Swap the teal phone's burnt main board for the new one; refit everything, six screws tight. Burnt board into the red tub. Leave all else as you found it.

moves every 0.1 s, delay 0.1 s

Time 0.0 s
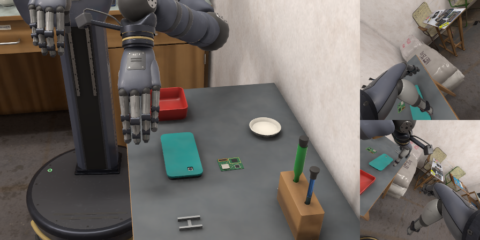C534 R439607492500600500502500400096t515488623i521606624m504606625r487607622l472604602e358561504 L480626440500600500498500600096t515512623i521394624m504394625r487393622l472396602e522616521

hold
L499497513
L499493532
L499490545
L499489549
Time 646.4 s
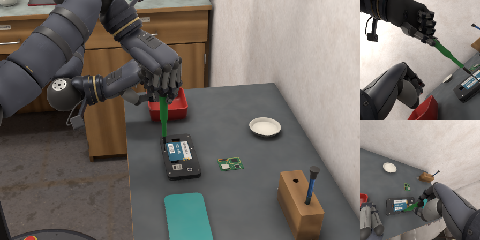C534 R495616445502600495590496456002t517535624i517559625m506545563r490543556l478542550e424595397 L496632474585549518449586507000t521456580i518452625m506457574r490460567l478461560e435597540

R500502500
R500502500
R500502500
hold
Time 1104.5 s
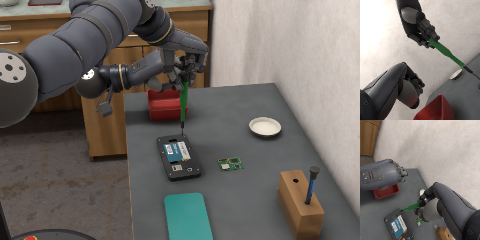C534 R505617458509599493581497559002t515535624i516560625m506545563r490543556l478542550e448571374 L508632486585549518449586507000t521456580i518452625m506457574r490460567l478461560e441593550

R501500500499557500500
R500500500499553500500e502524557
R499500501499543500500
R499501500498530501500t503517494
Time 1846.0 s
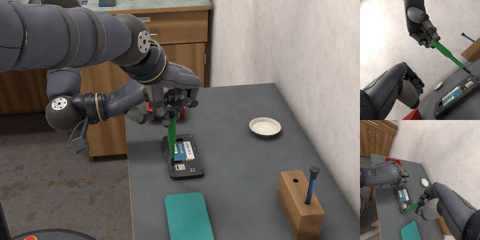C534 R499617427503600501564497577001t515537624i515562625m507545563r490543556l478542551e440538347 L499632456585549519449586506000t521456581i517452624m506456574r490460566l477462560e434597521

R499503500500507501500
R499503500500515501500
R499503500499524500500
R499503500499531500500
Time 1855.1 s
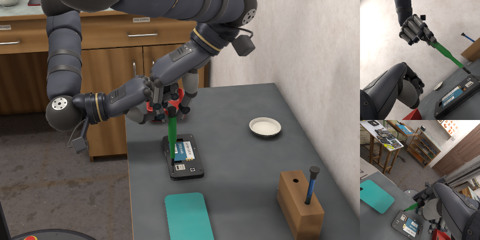C534 R500617428497600500403497477001t515537624i515562625m507545563r490543556l478542551e477539385 L499632456585549519449586506000t521456581i517452624m506456574r490460566l477462560e434597521

hold
R501499500
R500497500
hold
R500499500t503518493i503482493
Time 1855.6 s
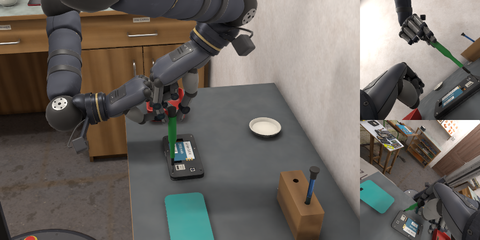C534 R500616428497600500403497477001t515537624i515562625m507545563r490543556l478542551e477538385 L499632456585549519449586506000t521456581i517452624m506456574r490460566l477462560e434597521

R500501500
R500502500
R500502500
R500502501
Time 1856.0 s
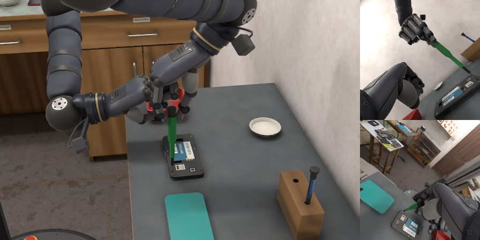C534 R500616428497600500403497477001t515537624i515561625m507545563r490543556l478542551e477539385 L499632456585549519449586506000t521456581i517452624m506456574r490460566l477462560e434597521

hold
hold
hold
R500498499
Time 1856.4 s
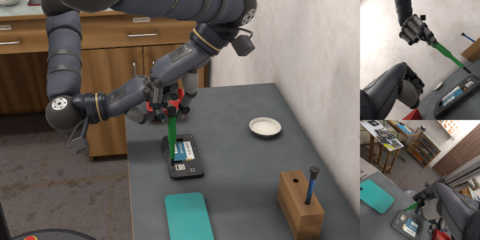C534 R500617428497600500403497477001t515537624i515561625m507545563r490543556l478542551e477539385 L499632456585549519449586506000t521456581i517452624m506456574r490460566l477462560e434597521

R500496499
hold
hold
hold
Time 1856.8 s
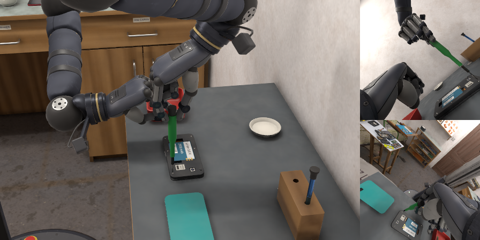C534 R500616428497600500403497477001t515537624i515561625m507545563r490543556l478542551e477538384 L499632456585549519449586506000t521456581i517452624m506456574r490460566l477462560e434597521

R500500501
R501501501
R501502501
R500503500
hold
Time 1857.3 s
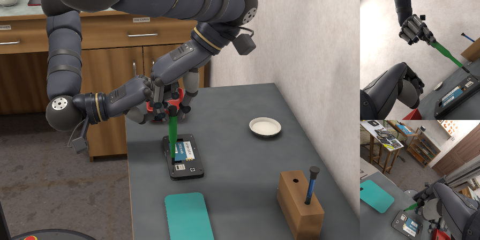C534 R500617428497600500403497477001t515537624i515561625m507545563r490543556l478542551e477539385 L499632456585549519449586506000t521456581i517452624m506456574r490460566l477462560e434597521

R499501500
hold
R500501500
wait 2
R500498500
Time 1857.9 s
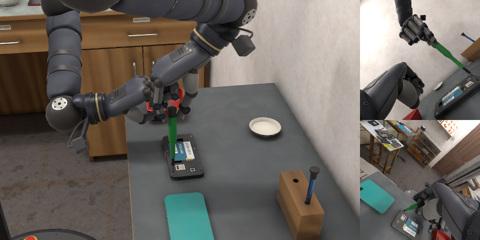C534 R500617428497600500403498477001t515537624i515561625m507545563r490543556l478542551e477539385 L499632456585549519449586506000t521456581i517452624m506456574r490460566l477462560e434597521

R500497500
hold
hold
R499501500
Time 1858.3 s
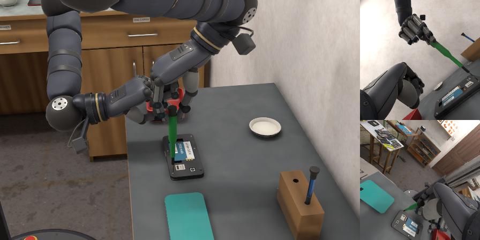C534 R500616428497600500403497477001t515537624i515561625m507545563r490543556l478542551e477539385 L499632456585549519449586506000t521456581i517452624m506456574r490460566l477462560e434597521

R499502500
R500502500
hold
R500501501
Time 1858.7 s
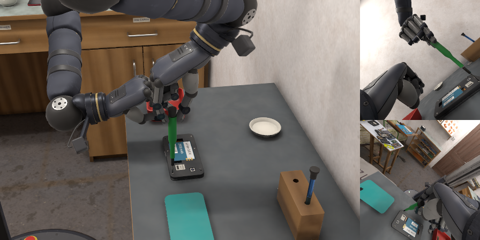C534 R500617428497600500403497477001t515537624i515561625m507545563r490543556l478542551e477539385 L499632456585549519449586506000t521456581i517452624m506456574r490460566l477462560e434597521

hold
hold
hold
R500498499
R500497499
